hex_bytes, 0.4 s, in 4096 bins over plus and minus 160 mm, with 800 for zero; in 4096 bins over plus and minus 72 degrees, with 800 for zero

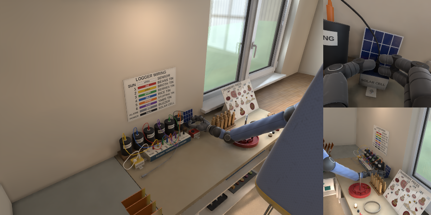R 221 872 1440, -62 6 78, 76 -17 62, 6, tips 0 -15 158, 15 13 159, -15 14 159. Base. Camera 937, -1 46 89, 100 3 0

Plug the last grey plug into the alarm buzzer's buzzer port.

97884077E800800800D998007DC7FD800818801800818801800800800
